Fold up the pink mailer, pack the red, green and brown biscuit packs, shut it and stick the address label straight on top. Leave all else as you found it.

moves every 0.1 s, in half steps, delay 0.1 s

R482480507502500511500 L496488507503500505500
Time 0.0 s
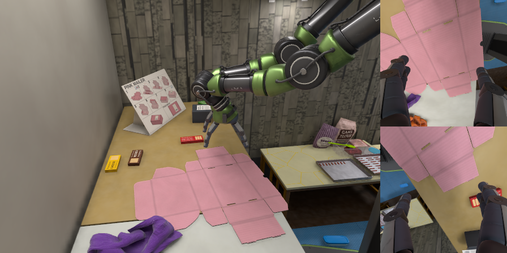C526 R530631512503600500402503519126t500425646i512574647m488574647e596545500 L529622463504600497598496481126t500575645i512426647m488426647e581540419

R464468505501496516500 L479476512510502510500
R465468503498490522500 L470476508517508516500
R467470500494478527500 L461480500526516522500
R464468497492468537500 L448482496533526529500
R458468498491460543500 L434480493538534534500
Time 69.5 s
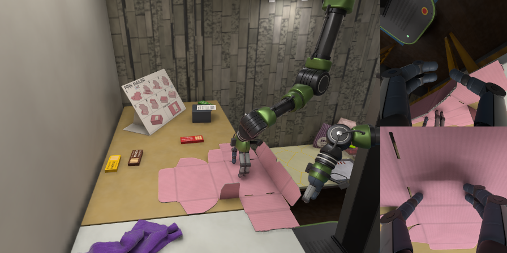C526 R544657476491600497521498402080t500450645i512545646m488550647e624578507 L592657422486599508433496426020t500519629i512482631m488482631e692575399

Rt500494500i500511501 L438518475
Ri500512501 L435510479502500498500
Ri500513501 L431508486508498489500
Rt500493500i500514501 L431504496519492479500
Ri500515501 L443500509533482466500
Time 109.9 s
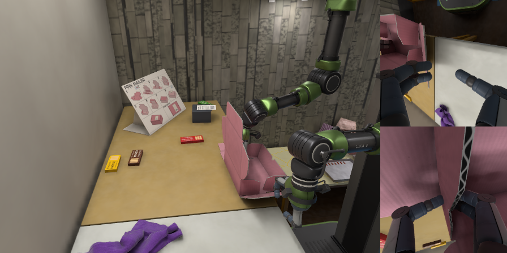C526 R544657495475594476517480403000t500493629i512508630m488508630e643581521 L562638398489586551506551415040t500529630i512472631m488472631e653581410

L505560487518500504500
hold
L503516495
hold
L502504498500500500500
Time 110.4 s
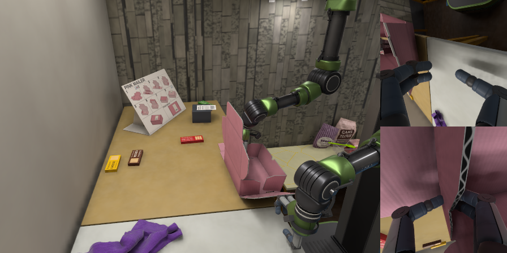C526 R544657495475594476517480403000t500493629i512508630m488508630e643581521 L563650394487576563504564423040t500529630i512472631m488472631e650581407

hold
hold
L501498516508500502500
L497494536516502501500
L494484558524502503500
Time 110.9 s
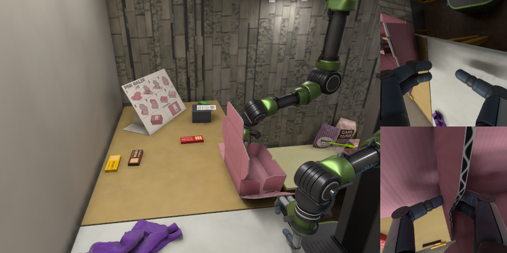C526 R544657495475594476517480403000t500493629i512508630m488508630e643581521 L563650395487575565504566425040t500529630i512472631m488472631e650581407

L492476572526502503500
L492468580522500502500
L493466586518500504500
L492468588514500503500
L490472590512502502500
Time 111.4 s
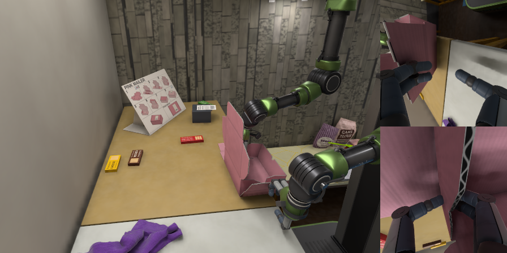C526 R544657495475594476517480403000t500493629i512508630m488508630e643581521 L561645409486565574503575434040t500529630i512472631m488472631e651581409

L490478592
L491484594m500499500
L493494596
L495502595500500500500
Ri500487489m500495498 L495510583488498500500
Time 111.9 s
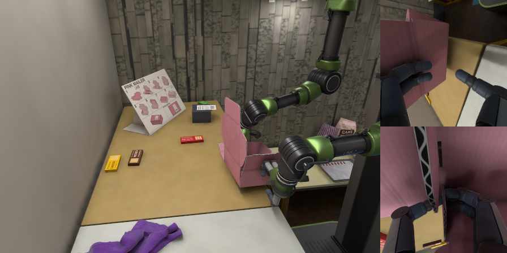C526 R544657496475594476516480403000t500492630i512508630m488506629e643581521 L558640430486562578502578438039t500529630i512472631m488473631e653581411

L496516569476498497500m500498500
L498520551460498496500
Rt500509496i500487491m500499500 L499526536448496494500
Rt500514491i500491497m500497498 L497526526442496492500
L496524520444496493500
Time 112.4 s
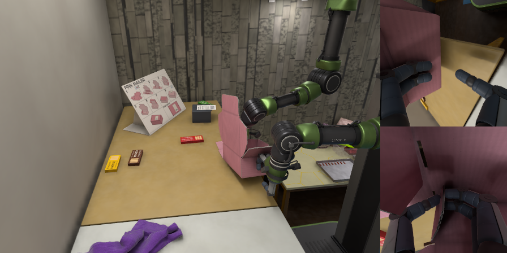C526 R544656496475594476516480403001t500487632i512509629m488502628e643581521 L558643440487575564504565424039t500529630i512472630m488473629e654581413

L495518515458498494500m500497502
Li500499501
Lm500497502
Rt500508495i500497498m500493496 L500504500492500498500m500497502
hold
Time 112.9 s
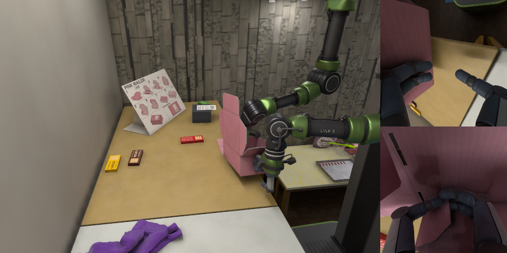C526 R544657496475594476516480403000t500493629i512502627m488505629e642581521 L558646442488587548507549413039t500529630i512472631m488473630e651581414

Li500499500m500496501
hold
L501504496
R507510493 L503504486
R506512491 L504504472
R506514491 L506504460m500496501
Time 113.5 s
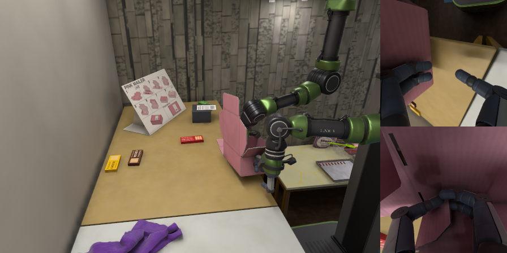C526 R544657496475594476516480403000t500493628i512502627m488505629e643581521 L558646441488587547507548413039t500529630i512472631m488473631e651581414

R506514491t500507496m500493495 L506504450
R504514491t500507497m500492494 L507502446
R504514491 L507500444m500498500
R502512492 L509496445m500498499
R503512495m500490493 L509492445m500499499
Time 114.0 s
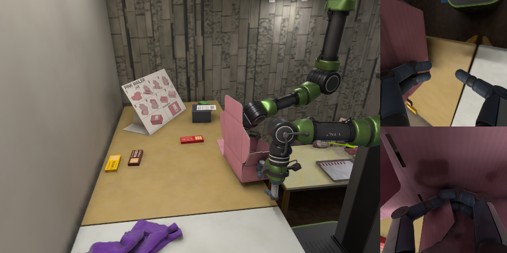C526 R544658495476594476516480403000t500493628i512502627m488506628e642581521 L559646433488588546507547412041t500529630i512472631m488470632e653581413

L509490447m500500499
R503506496t500505498 L508486449
L510484451m500501499
L510478451m500501499
L510476453m500502500
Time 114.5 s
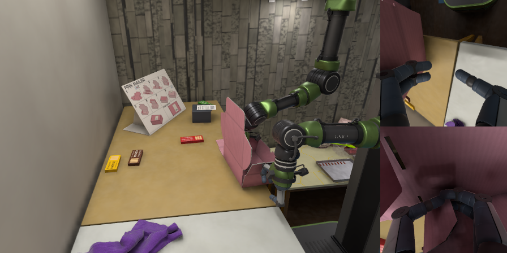C526 R544659494476594477516480403000t500493628i512502627m488507629e642581520 L560643421488588546507547412041t500529630i512472631m488470630e655581413

L507470456
Rt500505498m500488491 L508468461
L508464463
L507462465
L507464467
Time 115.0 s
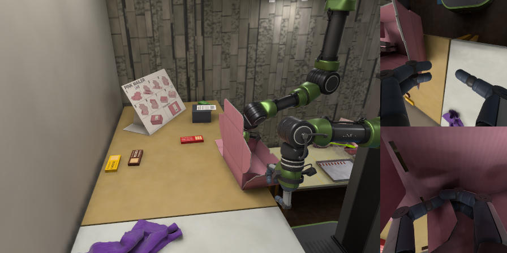C526 R544659494476594477516480403000t500493628i512502627m488507629e642581520 L561637414488588546507547412040t500529630i512472631m488472631e656581412

L506470473
L504478478
hold
Rt500505499i500498499m500487490
L503500496
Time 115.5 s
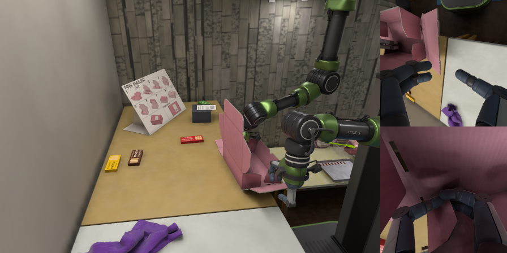C526 R544659494476594477516480403000t500493628i512502627m488507629e642581520 L561631409488588546507547412040t500529630i512472631m488472631e655581412

hold
hold
L501502525491496504500t500495500i500508500m500508500
L501502557482494507500i500510500m500510500
L499502596471490512500t500495500i500505500m500505500
L498504622464488515500t500495500i500505500m500505500
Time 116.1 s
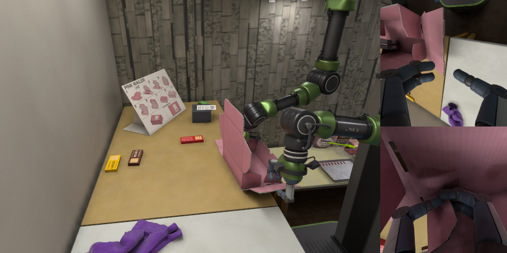C526 R544659494476594477516480403000t500493629i512502627m488507629e642581520 L561631414486590540508542409029t500525630i512479631m488479631e657581412

L495508636462486517500t500495500
L488516638464486517500t500498499i500502499m500502499
L483534631469488514500t500493497i500506498m500506498
L478554616473490511500t500498499i500502499m500502499
L480576580482494509500t500495498i500504499m500504499
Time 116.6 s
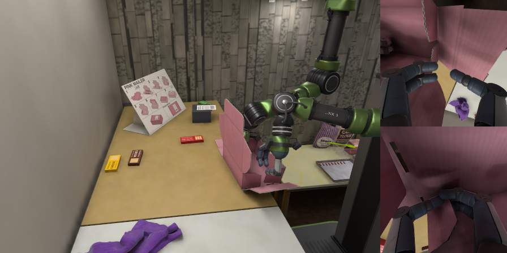C526 R544659494476594477516480403000t500493629i512502627m488507629e641581520 L559634437474595517513520403020t500520629i512482630m488482630e656581415

L483590542t500502502i500498501m500498501
L489580512
L494560501
L495542497
L496532497
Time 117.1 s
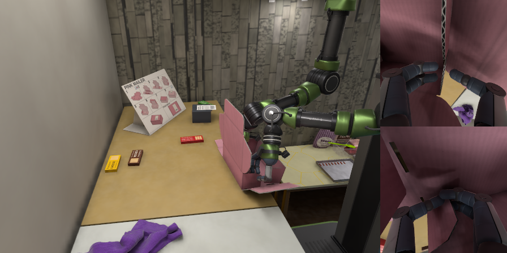C526 R544659494476594477516480403000t500493629i512502628m488507629e641581520 L555649447470595508515513402019t500519629i512483630m488483630e648580420

L498522498
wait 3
L502502498
hold
Lt500495500i500505500m500505500
hold
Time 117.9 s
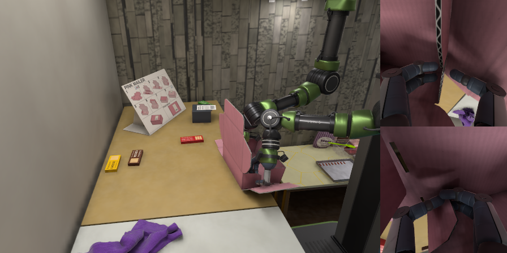C526 R544659494476594477516480403000t500493629i512502628m488507629e641581520 L554653447470595508515513402020t500519630i512482630m488483630e647580420

L502502500t500495500i500505500
Lt500495500i500505500m500505500
L500502502t500495500i500505500m500505500
Lt500495500i500505500m500505500
L502500500t500495500i500505500m500505500
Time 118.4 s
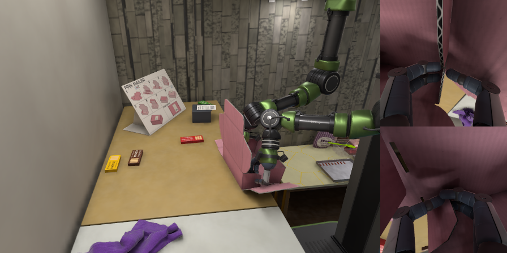C526 R544659494476594477516480403000t500493629i512502628m488507629e641581520 L554653447470595508515513402007t500513630i512488631m488488630e646580420

Lt500495500i500505500m500505500
Lt500498498i500501499m500501499
Lt500493494i500505496m500505496
Lt500488490i500508494m500508494
Lt500488491i500509494m500509494
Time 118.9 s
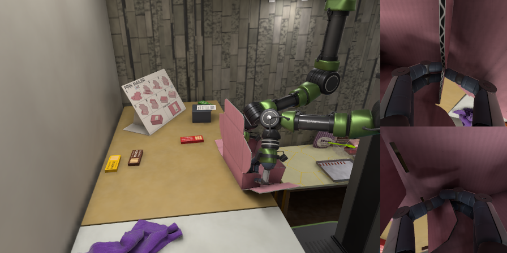C526 R544659494476594477516480403000t500493629i512502628m488507629e641581520 L554653448470595508515513402000t500509629i512492630m488492630e646580420

L502500498i500509495m500509495
Lt500489493
L502498498
hold
L502500498
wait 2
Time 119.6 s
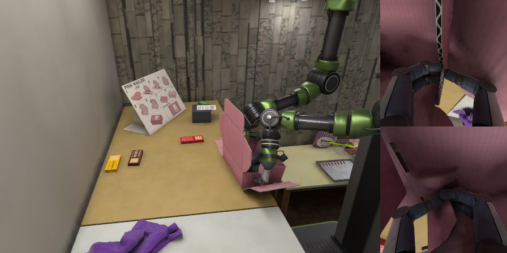C526 R544659494476594477516480403000t500493629i512502628m488506629e641581520 L554653447470595508515513402000t500507628i512493630m488493629e646580420

R504504491498502500500 L500500490
R504504482498504500500 L500500482500504500500
R506504471498506500500 L498500471500506500500
R508504463500506500500 L495502464500508500500
R508502463500506500500 L495502462
R508502469500506500500 L496500469500506500500
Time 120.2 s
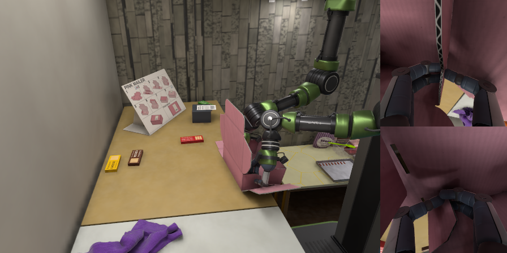C526 R544659492476594477514480403000t500493629i512502627m488506629e640581520 L553653445471595509513513402000t500507628i512493630m488493629e647580419

R506502479 L499500477
hold
hold
hold
hold
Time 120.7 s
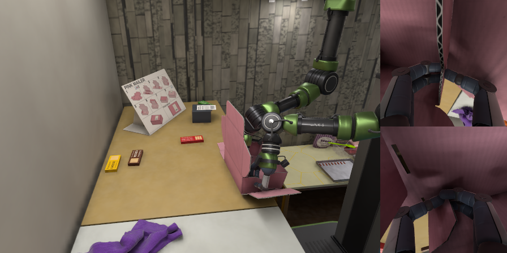C526 R545659487475594478511480403000t500493629i512502627m488506629e639581519 L552653440471595510510513401000t500507628i512493630m488493629e648580418

Rt500502499i500499499m500493495
Rt500501500i500499500m500499500
Rt500498500i500502500m500501500
Rt500497500i500503500m500503500
Rt500495500i500505500m500504500
Rt500491500i500511501m500509500
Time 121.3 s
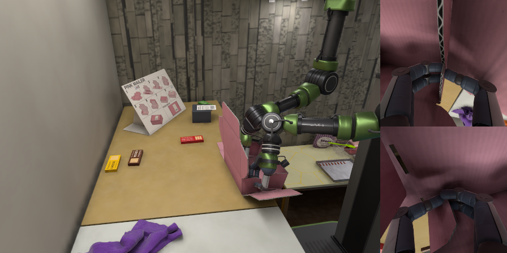C526 R545659487475594478511480403000t500491629i512504627m488508629e639581519 L552653440471595510510513401000t500507628i512493629m488493630e648580418

R502502498t500492500i500514502m500509501
Ri500512502m500506501
Ri500506502
Ri500501501 Lt500490494i500509495m500510494
Rm500500501
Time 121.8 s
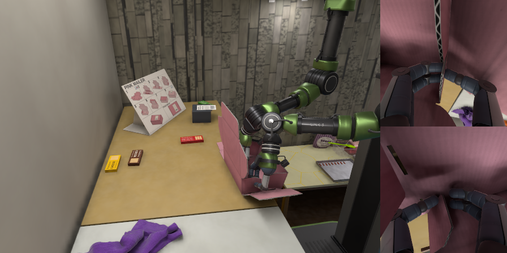C526 R545660487475594477511480403018t500482629i512517630m488517630e639581519 L552652440471595510510513401000t500507628i512493629m488493630e648580418

hold
R502500498500504500500t500499501
R500500500500512500500i500500501
R499502504502522498500
R497502505503532496500
R496502507503538495500
R494502507503540495500
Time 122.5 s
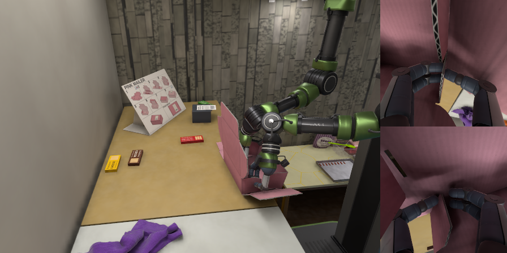C526 R545660488473594481501480402018t500482630i512517631m488517631e637581518 L552652440471595510510513401000t500507628i512493629m488493630e648580418

R494502507505542495500
R494502509505542495500
R496502507505540495500
R496502507503534496500
R499502504502524498500
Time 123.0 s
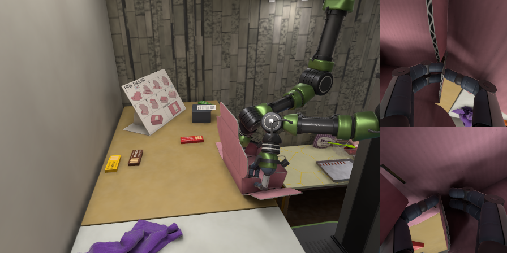C526 R543660490473596491473483405017t500482629i512517631m488517631e631580515 L552652440471595510510513401000t500507628i512493629m488493630e648580418

R500502502500514498500t500498501
R502502500
hold
hold
Rt500503501i500495500m500496500
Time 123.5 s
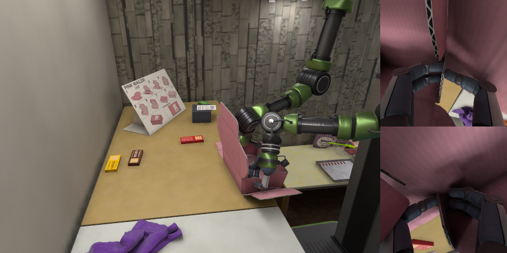C526 R542660491474596495462484409018t500482629i512517631m488517631e628579513 L552652440471595510510513401000t500507628i512493629m488493630e648580418

R502502500t500505500m500495500 Li500508496m500511493
Rt500505500i500495500m500495500
R500504500t500505500i500494500m500495500
Rt500505500i500495500m500495500
Rt500505500i500494500m500495500
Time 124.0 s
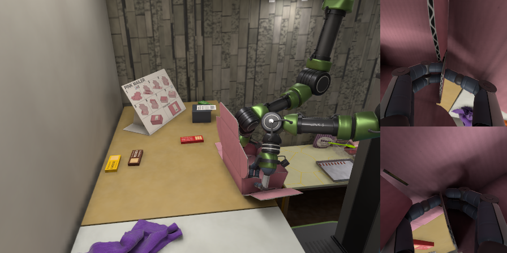C526 R542660491474596495462484409005t500488629i512510631m488511631e628579514 L552652440471595510510513401000t500508628i512493629m488493630e648580418

Rt500501500i500494500m500495500
R502500498t500502498i500498498m500498498
Rt500507495i500496496m500494495
Rt500512491i500494494m500491493
R504500499500502502500t500509494i500496497m500493496
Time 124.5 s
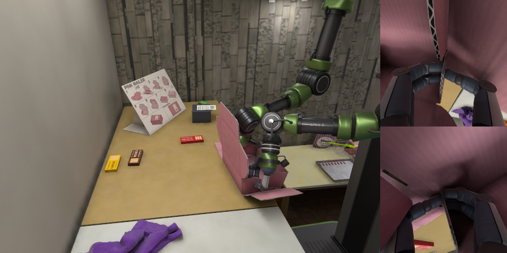C526 R542660491474596494462484409000t500491628i512506630m488508630e628579513 L552652440471595510510513401000t500508628i512493629m488493630e648580418

R506500499500504502500t500507496i500496498 L502502500502504500500
R510500502500506500500t500508495i500495497m500492496 L502502500502506500500
R512500502500506500500t500509495i500493497m500491496 L500502500500506500500
R510502502500506500500t500507496i500495498m500493497 L500502500500506502500
R508506502
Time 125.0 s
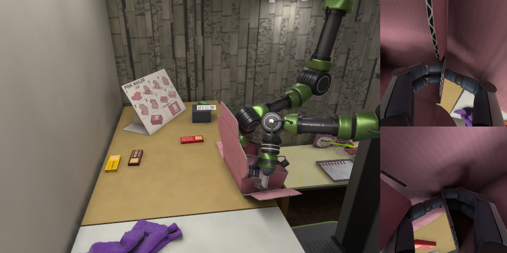C526 R543660492473596495460484410000t500492628i512506629m488508630e629580514 L552652440472595511507513401000t500508628i512493629m488493630e648580418

R506510499m500493496
R504514499
R504514499t500508496
R504514499t500509495i500494498m500492496
Rt500510494i500493497m500491495
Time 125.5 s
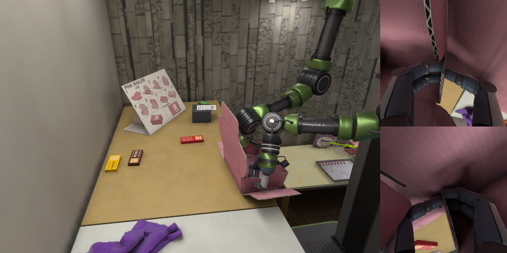C526 R543661492473596495458484411000t500492627i512506629m488508630e629580514 L552652440471595511506513401000t500508628i512493629m488493630e648580418

Rm500490495
hold
Rm500490495 Li500508497m500511492
Lt500493496i500506498m500508494
R504514499 Lt500497499i500502499m500503498
Lt500501500i500499500m500499500
R504516499 Lt500502500i500498500m500498500
R504518499 Lt500503500i500497500m500497500
Lt500504500i500496500m500496500
L502500498t500513500i500488500m500488500
L504484499t500518500i500483500m500482500
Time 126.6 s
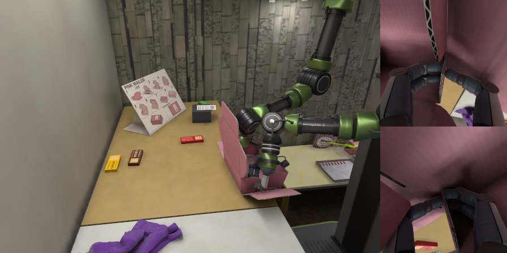C526 R543661492473596495458484411000t500493626i512506628m488508629e629579514 L552652440471595511506513401004t500511629i512490630m488490630e648580418

L506464499i500485500
L509440498t500508500i500491500
L511424496i500496501
L513416486
L515414475
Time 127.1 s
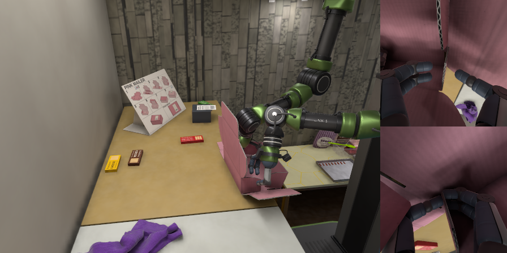C526 R543661492473596495458484411000t500493626i512506628m488508629e629579514 L553644440471595511506513401038t500528629i512473630m488472630e651581417

L519424457
L522436441500500498500
L525450428503500496500
L527462418507498493500
L530480412513498486500
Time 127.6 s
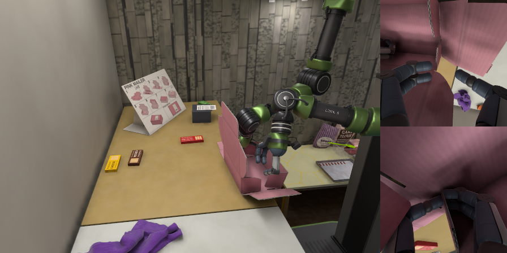C526 R543661492473596495458484411000t500493626i512506628m488508629e629579514 L557629432472595512506514401039t500529629i512472631m488472630e656581414

L534496411520496482500
L535510409525496477500
L533520409531498478500
L530536412534500484500
L523550417538502491500
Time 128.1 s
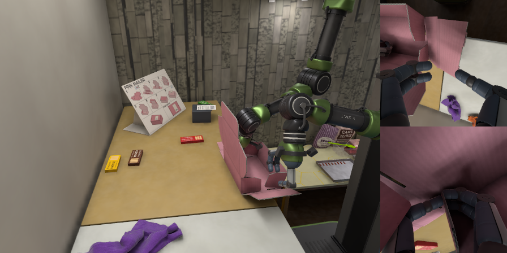C526 R543661492473596495458484411000t500493626i512506628m488508629e629579514 L563627414483595525510527404039t500529629i512472631m488472630e659581413

L519562424539502500500
L514570431540502504500
L512580443538502506500
L509586457536502505500
L506582473527500506500
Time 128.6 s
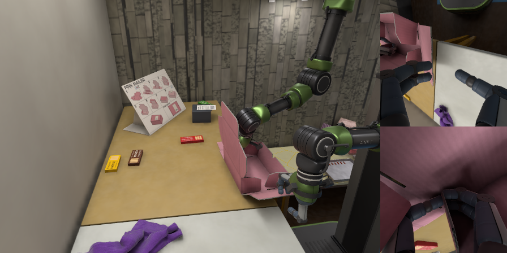C526 R543661492473596495458484411000t500493626i512506628m488508629e629579514 L566639400486585551509552415039t500529629i512472631m488472630e658581412

L503570484522500504500
L502546492
hold
hold
L502504498
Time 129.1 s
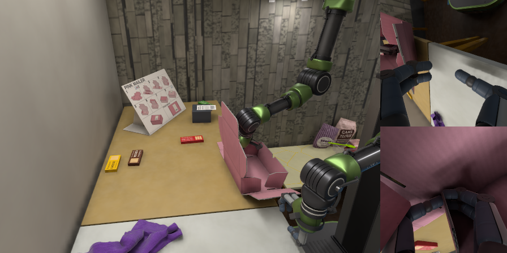C526 R543661492473596495458484411000t500493626i512506628m488508629e629579514 L567651397485576563507564424039t500529629i512472631m488472630e655581410

L502504498500500500500
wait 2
R504516499502492500500 L498506512506500501500
R506516499502484500500 L496506528512502502500
R506516499502478500500 L493496545518502504500
R506516499500476500500 L493480556522502502500
